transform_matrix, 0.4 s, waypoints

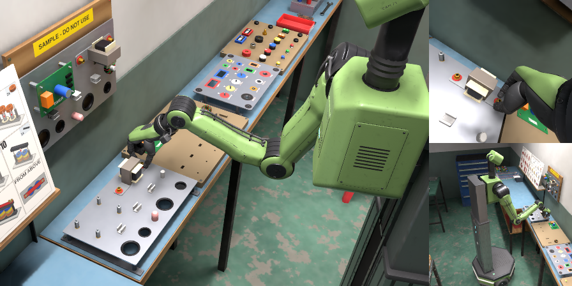R 564 -201 36, 2 7 -100, 97 -25 0, 5, tips 16 32 125, 16 60 125, 7 43 75, -10 40 66. Base. Camera 272 854 1011, 7 -77 -63, -99 -15 8
matrix: 0.253 0.967 0.018 0.564 0.965 -0.254 0.068 -0.201 0.070 0.000 -0.998 0.036; gripper: 0.005; thumb: 0.016 0.032 0.125; index: 0.016 0.060 0.125; middle: 0.007 0.043 0.075; ring: -0.010 0.040 0.066
base: 0.000 0.000 0.000

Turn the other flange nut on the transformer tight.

matrix: 0.267 0.964 0.017 0.576 0.961 -0.267 0.068 -0.207 0.070 -0.002 -0.998 0.036; gripper: 0.006; thumb: 0.015 0.032 0.125; index: 0.015 0.061 0.125
